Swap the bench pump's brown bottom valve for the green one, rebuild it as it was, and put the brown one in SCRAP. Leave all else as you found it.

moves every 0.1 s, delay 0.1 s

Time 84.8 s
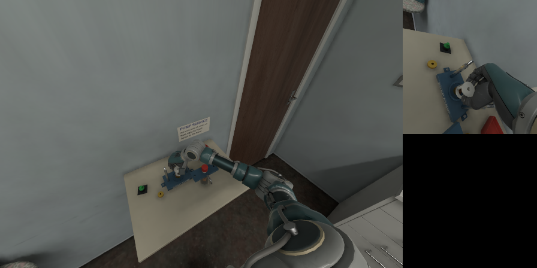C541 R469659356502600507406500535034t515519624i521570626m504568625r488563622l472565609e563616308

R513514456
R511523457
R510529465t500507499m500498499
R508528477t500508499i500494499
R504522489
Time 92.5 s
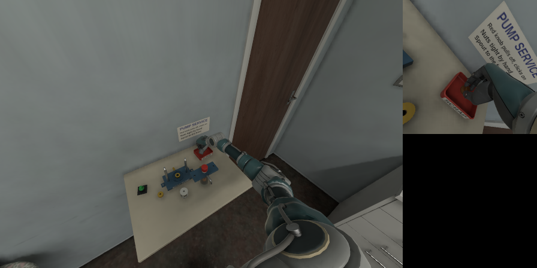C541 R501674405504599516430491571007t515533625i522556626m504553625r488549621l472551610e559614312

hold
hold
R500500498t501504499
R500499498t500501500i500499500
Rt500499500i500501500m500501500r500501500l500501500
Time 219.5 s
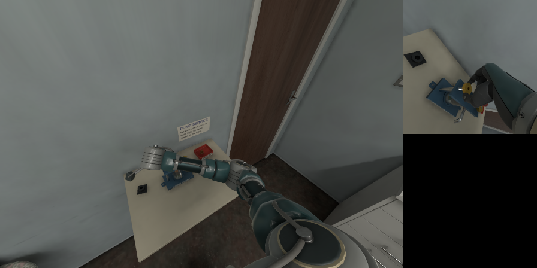C541 R453642353528594518443501582012t515527624i515565625m507545563r490543556l478542550e534613319

R499505498
R499506498
R500505499
R500505499
R500503499
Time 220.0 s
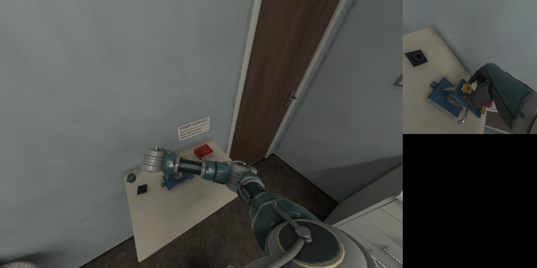C541 R453645353528594518443501582013t515527624i515565625m507545563r490543556l478542550e535614318

hold
R499500499
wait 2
Rt500506499i501495499
R500499499t500501500i500501500
Rt500499500
R500498498t500499500i500502500
R502499497503500499500t500498500i500502500
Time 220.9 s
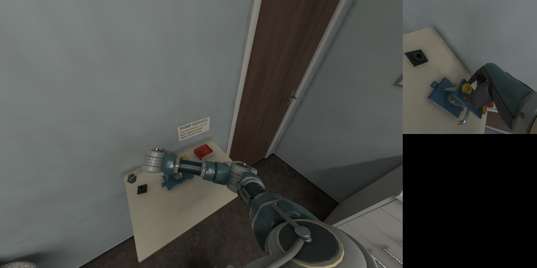C541 R453646353528594518443501582015t515525624i515566625m507545563r490543556l478542550e535614318

R505500496507500498500t500497500i500503500
R508502494511501496500t500492500i500509500m500499504r500498504l500499503
R511504492514502495500i500510500m500498507
R512504491516502495500i500509500m500498507r500498507l501498506
R511504492516501496500i500504500m499500506r500499505l500499503e506502498
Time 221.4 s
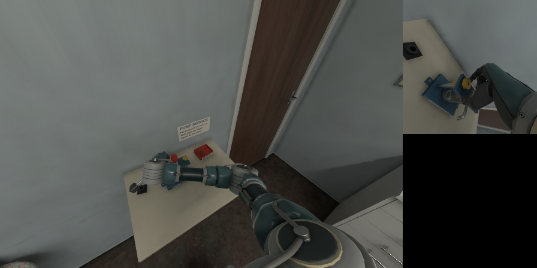C541 R458647352534587536444488582028t515518624i515578625m507543569r490541560l478541554e537616316

R508502494512501497500t500499500i499500500m499501505r500500504l501498504
R505501496508501498500i500498500r500500502l501499503
R502500497i500497500r500500502
R500500497501500499500r500500502
Rl500500501
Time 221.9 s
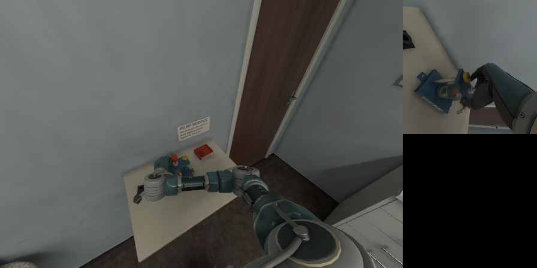C541 R461647351537580547445479581029t515517624i515578625m506544574r490541565l479539558e539616316

hold
Ri501498500
hold
R501500497i501497500
R506500491
R509500483
R498500480
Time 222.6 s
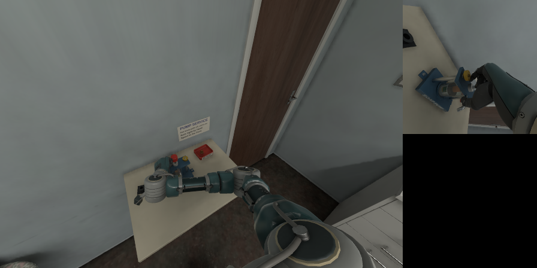C541 R463647347538580547445479581029t515517624i515578625m506544574r490541566l479539559e540617315

R481500481
R470499490
R468500499m500500501
R482500512i500506501e488494505
R501500518i500508501
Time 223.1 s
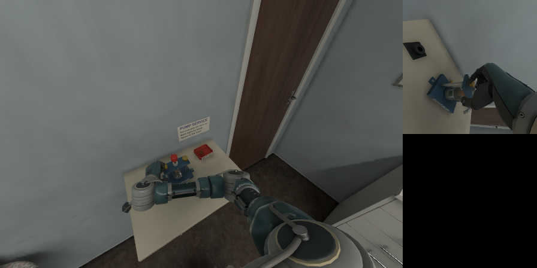C541 R453647344538580547444479581026t515517624i516572625m506543574r490541566l479539559e531619314

R521499517i499505500
R532499512
R531500500
R520500486i499493500
R498500479i500495500
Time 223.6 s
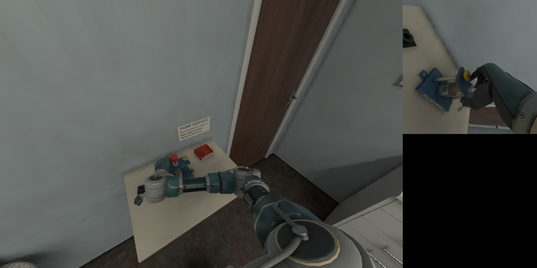C541 R463647347537580546444479580030t515517624i515579625m506543574r490541566l479539559e540617314

R479499482i500497500
R469500490i500499500e470502499
R468501500
R482500512i501508501
R501500518i500510501
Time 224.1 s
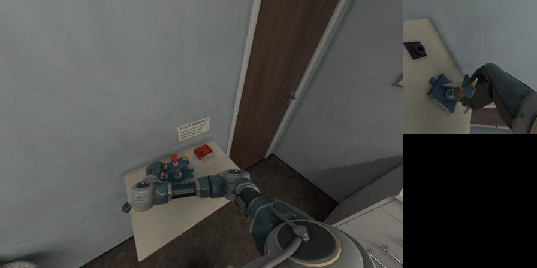C541 R453648344538580547444479581026t515516624i515571625m506543574r490541566l479539559e531619314

R520499517i500505500
R531499511i499501500
R530499498
R519500485i499493500
R497500480i500495500e495503498
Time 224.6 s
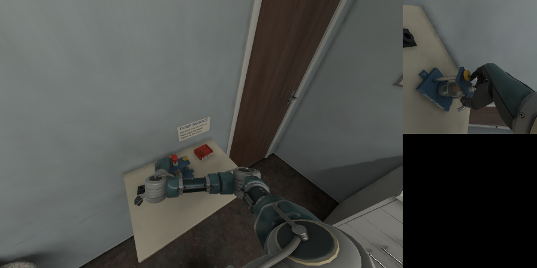C541 R463648348537580546444479581030t515517624i515580625m506543575r490541566l479539559e539617314

R479500482e478504499
R470500490i500499500
R469500499
R482500512i501509501
R500500519i500510501
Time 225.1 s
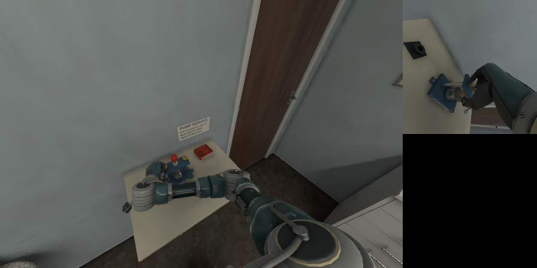C541 R453648344538580547444479581026t515516624i515571625m506543574r490541566l479539559e531619314

R521500518i500511501
R532500513i499507500
R531500500
R520500486i499495500e517499499
R498499480i499495500
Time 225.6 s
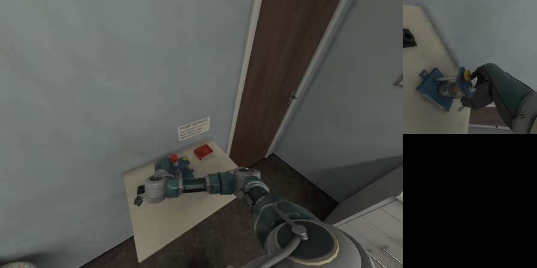C541 R463648348537580546444479580032t515517624i515583625m506543575r490541566l479539559e539618314

R479499482i500495500
R469500490
R467502498
R480502512
R500501519i500509501
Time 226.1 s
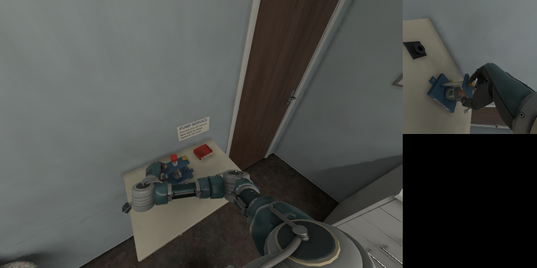C541 R452648344538580547445479581026t515516624i515572625m506543574r490541566l479539559e530620314

R520500517i500503500
R530498511e529493506
R524499505i499496500
R510499500i499493500
hold
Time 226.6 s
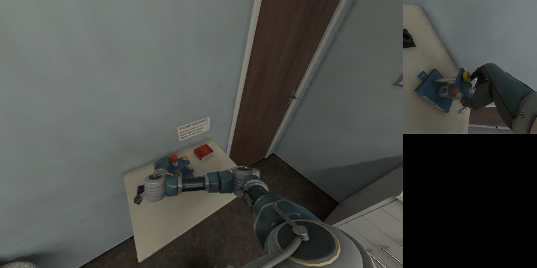C541 R461648350538580546444479581030t515517624i515579625m506543574r490541566l479539559e538617315

Ri500499500
hold
hold
R507500491
R509500483
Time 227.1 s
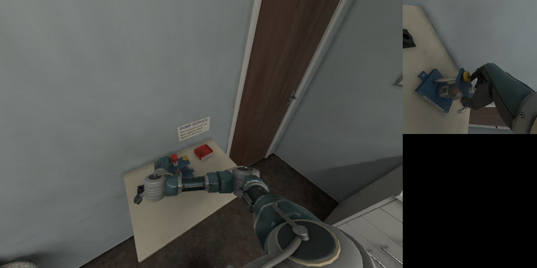C541 R461648350538580546445479581029t515517624i515577625m506543574r490541566l479539559e539617315

R497500479
R481499481
R470500490
R468500499
R481500512i501508501
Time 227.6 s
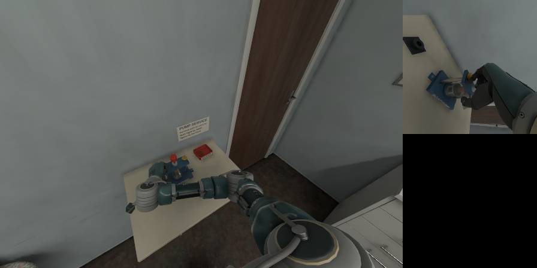C541 R455648343538580546445479581025t515517624i515569624m506543574r490541566l479539559e533620314

R500500519i500509501e505492507
R520500517e522492508
R531499510i499501500e530493505
R530499498i498496500
R519499486i499492500
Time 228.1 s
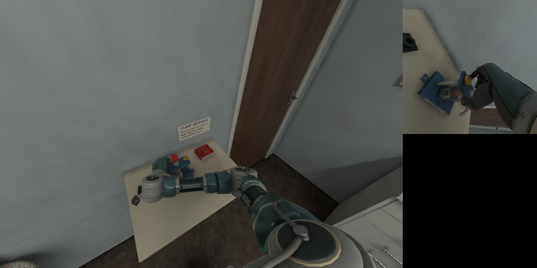C541 R461648350538580547444479581032t515517624i515584626m506543575r490541566l479539559e537617315

R497500479
R479500482
R469500491
R469501500i501504500
R482500512i501509500
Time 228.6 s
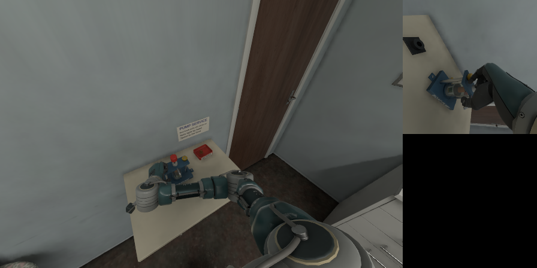C541 R455648343538580547445479581025t515516624i515569625m506543574r490541566l479539559e533620314

R500499518i500511501
R520499518i499511501e522493507
R532499513i498508501e531493506
R532499500e528496502
R521500485i499495500
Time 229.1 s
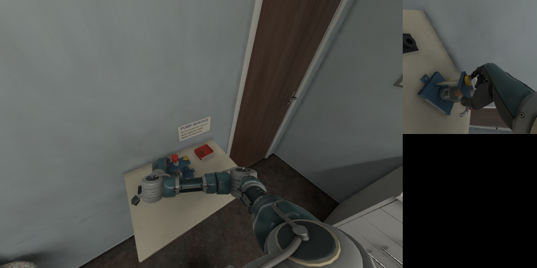C541 R461648350538580547444479581032t515517624i515585626m506543575r490541566l479539559e537617315

R498500479i500495500
R478500482i500495500
R468500491
R467501500i502502500
R480501513i501508501
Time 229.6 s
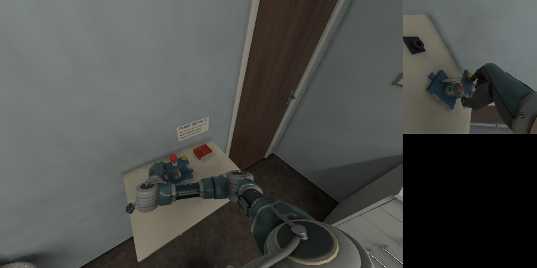C541 R453648344538580547445479581026t515516624i515571625m506543574r490541566l479539559e530620314

R500500520i500509500
R520500518i500504500e522492508
R530499511
R523499504500497500500i499496500
R510499499498493499500i499493500
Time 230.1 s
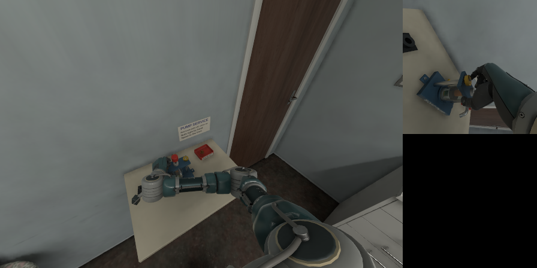C541 R461648350538580547444479580031t515517624i516581625m506543574r490541566l479539559e537617315

R499499498497489499500i499497500
R496499500496485499500
R496499499495483499500
R496498499495481499500i501498500
R494498498495480499500i502498500
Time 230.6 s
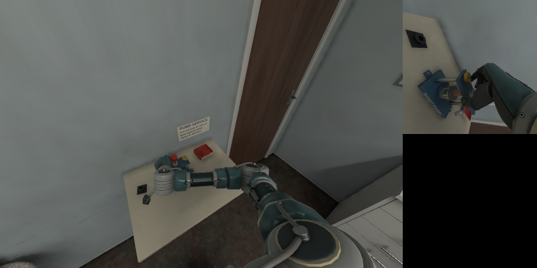C541 R460648352527583549424487564030t515516624i513579625m506543574r490541566l479539559e548612317

R492499498495480498500i503497500
R491499498494480498500i503496500e514482509
R491498498494480499500i503495500e513481509
R493497499495481499500i502494500e513481508
R495498501495481499500
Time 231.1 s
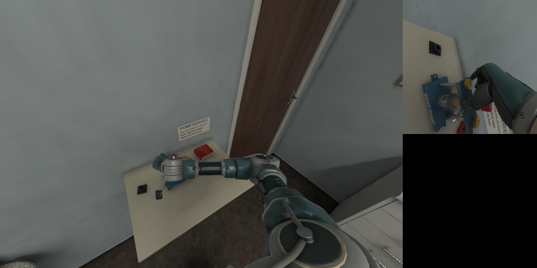C541 R457648352514587547408494539030t515516624i516578626m506543574r490541566l479539559e554606321

R496499502495481499500
R496499504495481499500i499500500
R497500504495482499500i499502500
R498501504496484499500t498505500i499503500
R499500501497488499500t499502500
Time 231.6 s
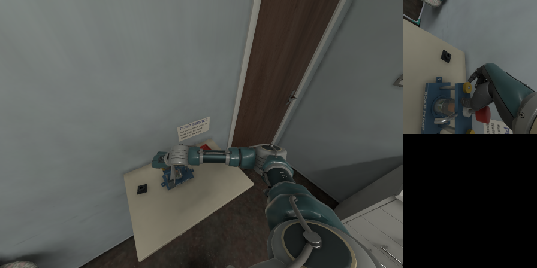C541 R454648354502591540400499507029t515515624i516575625m506543574r490541566l479539559e557597325

R500499499498492499500
hold
R499500498
hold
Rt500499500
Rt501503500i500497500
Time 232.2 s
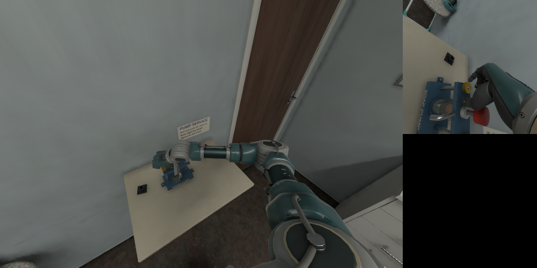C541 R454648354499593538400500497028t514517624i516577625m506543574r490541566l479539559e558594326

Rt501505500i500495500
hold
Rt500504500i499495500
Rt500504500i499495500
Rt500504500i499495500
Rt500504500i500494500
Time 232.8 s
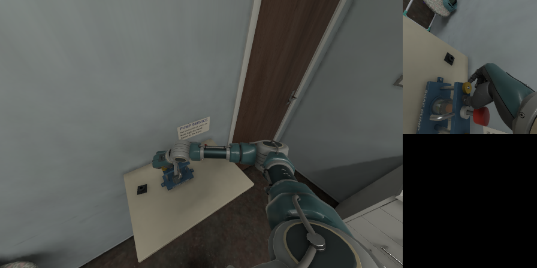C541 R454648354499593538400500497020t515522624i515571626m506543574r490541566l479539559e558594326

Rt500504500i500494500
Rt500504500i500494500
Rt500504500i500499500
Rt501504499i501493498
Rt502515496i503483495m500500497r500500498l500501499
Rt503524492i505473490r500500497l501500497
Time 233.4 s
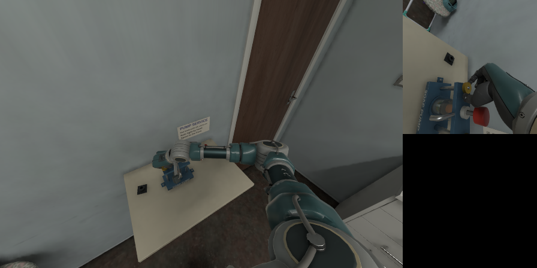C541 R454648354499593538400500497013t515526624i515566626m506543574r490541566l479539559e558594326

Rt503527490i505470488m500500497
Rt503527490m500500497r500500497l501501497
R500499496499505500500m500500497r500500497l501500497
R500499497499511500500m500500497
R499499497500514500500t505527490m500500497r500500497l500500498
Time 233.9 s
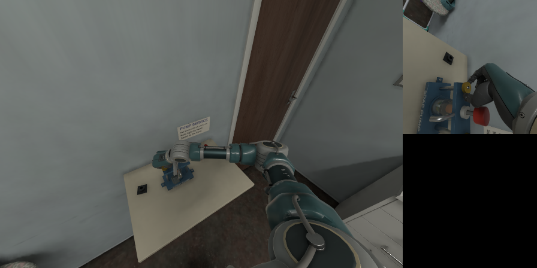C541 R454648354501593537400500502011t514528624i517564626m506544569r490541561l479539555e558594325

R499499497500514500500
R499499497500514499500m500500497r500501497l500501498
R499499497499515499500
R498499497499515500500m500500497
R498500497500514500500t505527490m500501498r499501498l500501499
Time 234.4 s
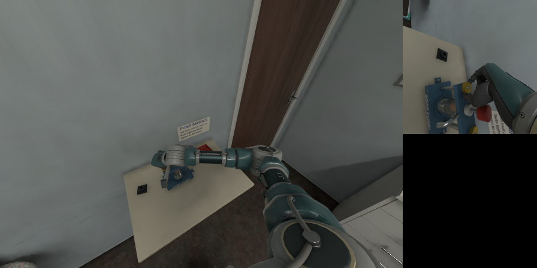C541 R454648354511593536405500530011t514528624i517564626m506544565r491541557l479540552e554600324

R498500497500514499500
R498499497500514499500
R498499497499515500500t506527490m500501499r500501499l500501499
R498500497499515500500
R498500498500514499500
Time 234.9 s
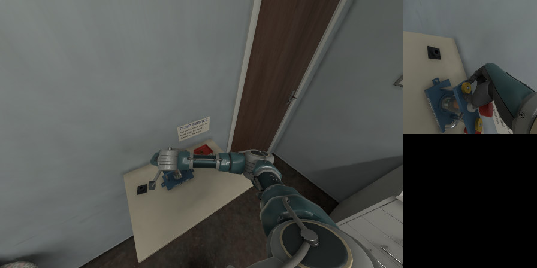C541 R454648354519593532414500551012t514528624i517564626m506545563r490542556l478542551e549603323

R498500498500513499500e486503501
R498500497500511500500
R498500497499508500500t506528490
R498500497499505500500
R498500498500505500500
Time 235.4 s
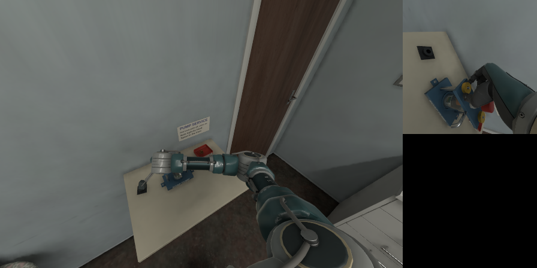C541 R454648354525593528425500566012t515527624i517564626m506545563r490543556l478542550e543605323

R498500497500505500500
R498500497500505499500t507528489
R497500498499508499500
R497500498499512500500
R497500498499514500500
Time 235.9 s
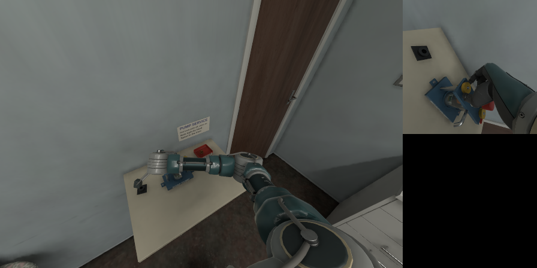C541 R454648354528593525433500575012t515527624i517563626m506545563r490543556l478542550e540606323

R497500498500514500500
R497500498500514500500
R497500498499515500500
R497500498499515500500
R499500499500500500500
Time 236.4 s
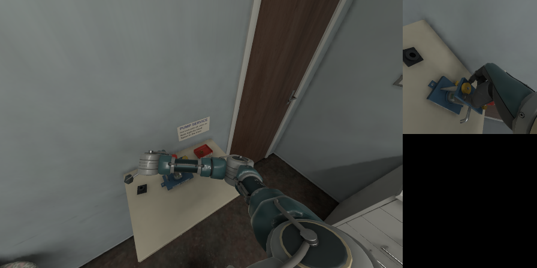C541 R454647354533593517454500589013t515526624i517563626m506545563r490543556l478542550e532609322

R500500498t508530489i503474489
hold
hold
hold
Rt506528490i504476490
R499499498t503514497i502488497
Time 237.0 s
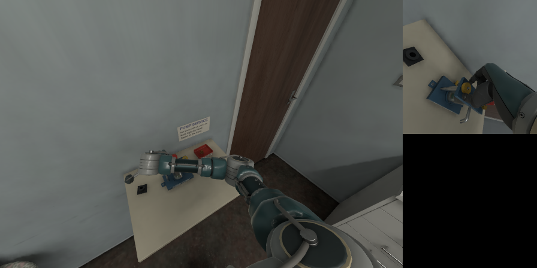C541 R454647354533593518452500588013t516526624i515562625m506545563r490543556l478542550e533609321

R499498498t500499500i501500500
Ri500501500
Rt500498500i500501500
Rt500498500i499501500
Rt501497500i500502500
Rt500493499i500510499m500501503r500498503l500499501
Rt500495500m500499507r500498506l501498505
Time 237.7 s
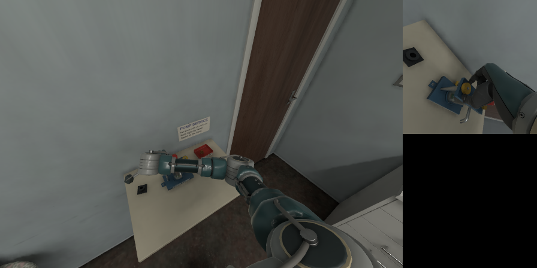C541 R454647354533593518452500588018t516523624i515566626m506545563r490543556l478542550e533609322

Rt499497500m500497508r500499504l500498504
Ri500503500m500498507r500501505l501498506
Rm500499505r500500505l500499504
Rr500499505l501500504
Rl500500502
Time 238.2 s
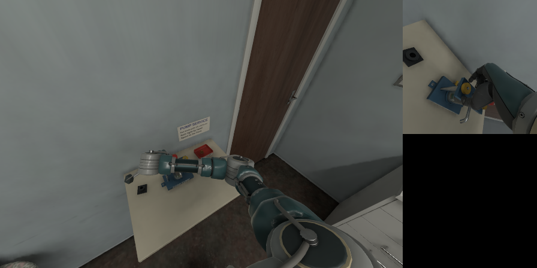C541 R454647354533593518452500588027t515518624i515575625m506543572r490541563l479539557e533609322

hold
R499499499500495500500t500502500i500499500l500500501
R500500498501484500500t500509499i501492499m500501499r500500499l500500499
R501500497501475500500t500502500i500499500m500501501r500500501l500500501
R502500497501471500500t500499500
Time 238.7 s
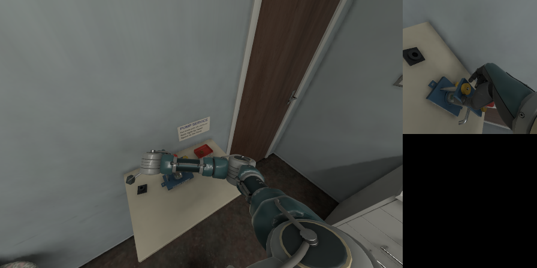C541 R454647354531593521444500583024t515520624i515574625m506543573r490540566l479539559e536608322

R501499497501470501500m500500501r500500501e532486505
R501500497501469501500
R501500498501470501500
R501500498501470500500
R501500498501470500500
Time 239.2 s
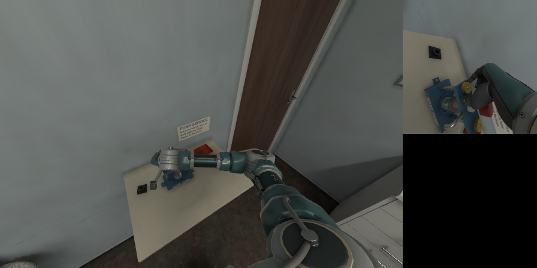C541 R454648354516593535409500542025t515519624i515574625m506544574r490540566l478539560e551602324

R501499498500470501500
R500499498500475501500
R499499499500486501500
hold
hold
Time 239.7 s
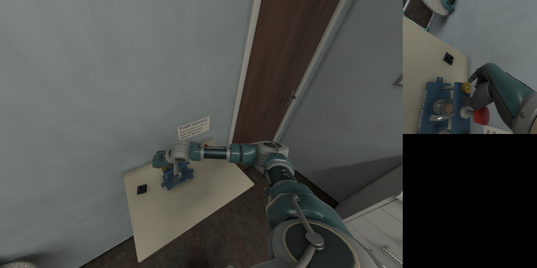C541 R454648354499593538400499498025t515519624i515574625m506544574r490540566l478539560e558594325

hold
Rt500505500i500496500
hold
R500500498t500505500i500496500
Rt500504500i500496500
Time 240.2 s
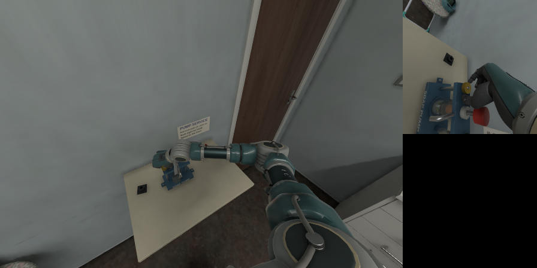C541 R454648354498593537400499498019t515523624i515571625m506544574r490540566l478539560e558594325

Rt500504500i500496500
Ri500496500
Rt500504500i500496500
Rt500504500i500501500
Rt501506498i501493498r500500499l501500499
Rt501515495i502484495m500500497r500500497l501500497
Rt502523492i503476492
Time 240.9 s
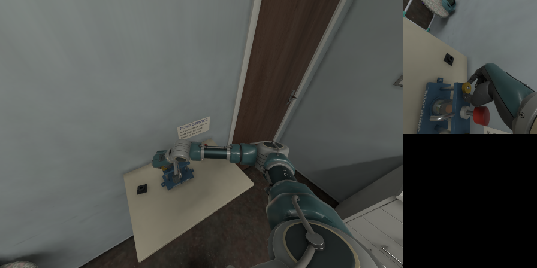C541 R454648354499593537400499498013t515528624i516568625m506544574r490540566l478539560e558594325

Rt502523492i503476491m500500497r500500497
R499499497500502500500t503524492i504476492m500500497r500500497l501500497
R499499497500507500500t503525491i504476491m500500497r500500497
R499499497500511499500t503526491i504475491m500500497r500500497
R499499497500514499500m500500497r500500497l500500498
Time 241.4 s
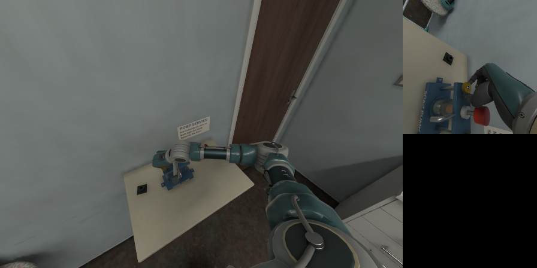C541 R454648354500593537400499502010t514529624i515565625m506544569r490540562l479539555e558595325

R499499498500514500500m500500497l500500498
R499499498500514500500t506526490m500500497r500501497l500501498
R499499498500514500500
R498499498500515500500m500501497l500501499
R498499498499515500500e489505500
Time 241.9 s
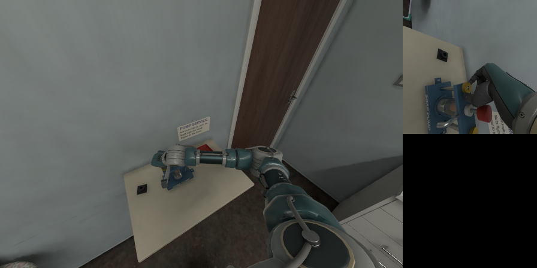C541 R454648354510593536404499529010t513529624i515564625m507544565r491540558l479540552e553601323

R498499498499515499500r499501499l500501499
R498499498500513499500
R498499497500509500500
R498499497500506500500t506527490i504477491r500501499l500501499
R500499498500500500500
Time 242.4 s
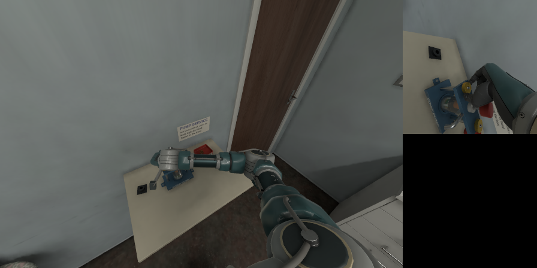C541 R454648354518593533412500548010t513529624i515564625m507545563r490541557l479541551e549603323

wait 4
R499499498t507524491i504479492r500501500
Rt503511497i501490497
R499498498t500499500i500501500r500499500
Rr500499500
Rt500499500i500501500
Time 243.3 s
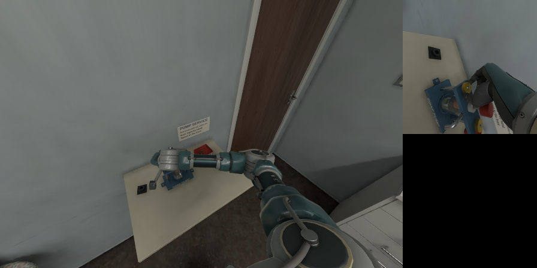C541 R454648354517593533412500548012t513528624i515565625m507545563r490542556l478542551e549603323

Rt500499500i500502500
Rt500497500i500503500
Rt502490500i500510500m500499505r500499502l500498504
Rt502491500i500508500m500499506r500499506l500499503
R500500499t502494500i500505500m500500507r500499505l501498506
R500499499t501499500m500500506l501499503
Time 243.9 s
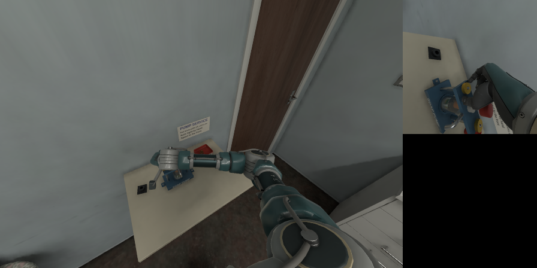C541 R454648354517593533412500548026t514518624i515575625m507544568r490540560l478540554e549603324

R500493499t501495500i500506500m500500505r500500502l500500502
R500485498t501490500i500511500r500500502l500500502
R502478494501501502500t500487500i500514500m500500502
R504475489501502505500r500500502
R509473480501503509500t500495500r500500502l500500502
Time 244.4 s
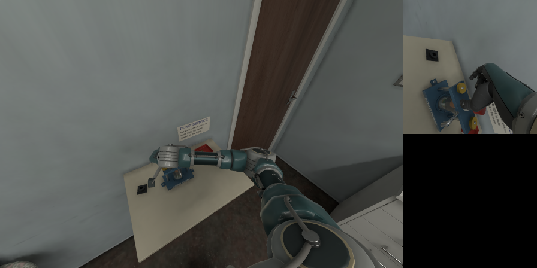C541 R454641353516593533413497548043t515507624i515587625m507544574r490540563l478540558e550601324

R513472471501505512500r500500502
R515476466501506513500r500500502
R514482466501505512500e523502491
R511488473500504509500
R507492482500502505500
